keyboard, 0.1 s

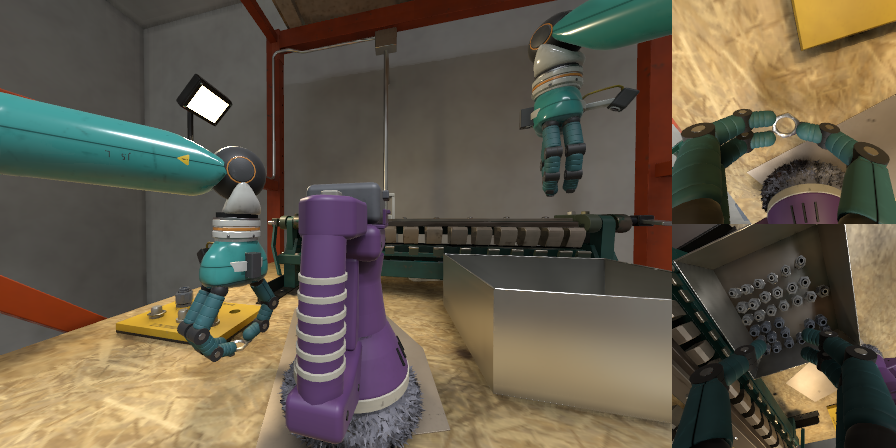R 359 -59 374, 0 100 0, -55 0 -83, 38, tips 0 -28 146, 12 27 147, -12 27 147. L -136 172 307, -2 100 0, 55 1 84, 20, tips 0 21 130, 12 -16 131, -12 -16 130. Base. Camera 1105, 0 1 100, 100 0 0

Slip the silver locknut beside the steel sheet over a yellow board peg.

L> r10 x15
